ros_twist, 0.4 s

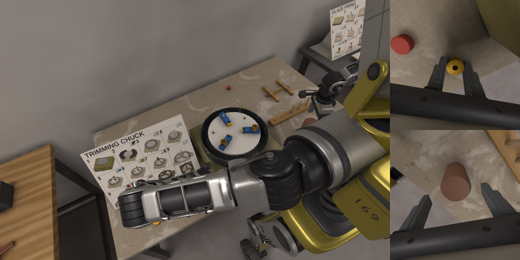R 292 -261 132, 0 0 -100, 87 -49 0, 84. L 230 310 18, 0 0 -100, -70 -71 0, 28. Base. Camera -45 385 895, 57 -16 -80, -42 -90 -12

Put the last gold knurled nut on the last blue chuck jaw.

right_twist: {linear: {x: 0.000, y: 0.000, z: 0.000}, angular: {x: 0.00, y: 0.00, z: 0.00}}
right_gripper: {position: 0.084}
left_twist: {linear: {x: 0.000, y: 0.000, z: 0.057}, angular: {x: 0.00, y: 0.00, z: 0.00}}
left_gripper: {position: 0.000}
cmd_vel: {linear: {x: 0.000, y: 0.000}, angular: {z: 0.000}}
